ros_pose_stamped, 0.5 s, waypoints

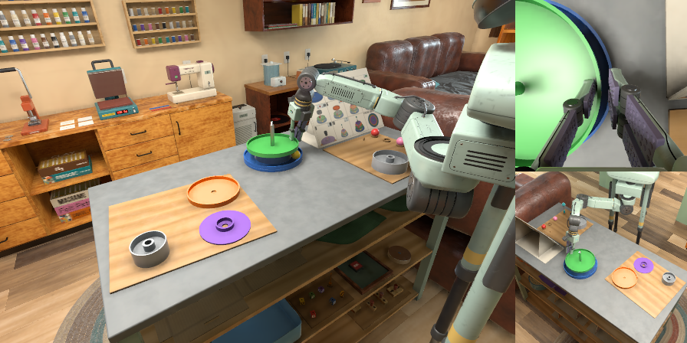R 765 -278 78, 27 -9 -96, -45 -89 -4, 17. Base. Camera 203 660 521, 56 -68 -48, -79 -61 -6
pose: {position: {x: 0.7651, y: -0.2784, z: 0.0777}, orientation: {x: 0.962, y: -0.232, z: 0.144, w: 0.012}}
gripper: {position: 0.0173}
base: {forward: 0.0000, left: 0.0000, turn_left: 0.000}

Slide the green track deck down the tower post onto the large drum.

pose: {position: {x: 0.7620, y: -0.2792, z: 0.0932}, orientation: {x: 0.962, y: -0.233, z: 0.144, w: 0.008}}
gripper: {position: 0.0180}
base: {forward: -0.0005, left: 0.0002, turn_left: 0.000}
